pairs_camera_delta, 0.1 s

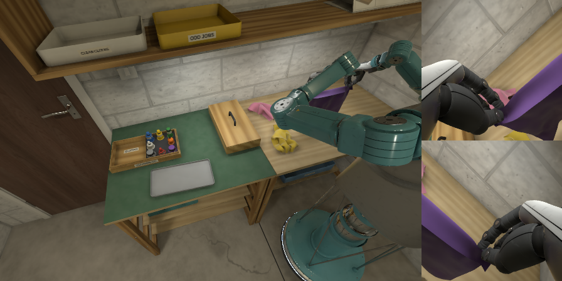R 684 -273 936, 6 67 74, -27 -70 66, 0, tips 14 46 122, 25 52 124, 3 54 124. L 487 -223 907, 6 67 74, 27 70 -66, 0, tips 15 -43 123, 22 -54 125, 3 -51 123. Base. Camera 1609, -6 -66 -75

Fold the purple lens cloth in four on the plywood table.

R: position x=-7 y=-12 z=+20 rotation rx=+0.4 ry=-0.1 rz=+0.1 thumb thumb_x=+5 thumb_y=+25 thumb_z=-13 index index_x=-5 index_y=-16 index_z=-8 middle middle_x=+1 middle_y=-9 middle_z=-4 | L: position x=-7 y=-12 z=+21 rotation rx=+0.2 ry=+0.0 rz=-0.1 thumb thumb_x=+4 thumb_y=-28 thumb_z=-15 index index_x=-3 index_y=+20 index_z=-10 middle middle_x=+1 middle_y=+7 middle_z=-4 | base forward=+0 left=+0 turn_left=+0.0
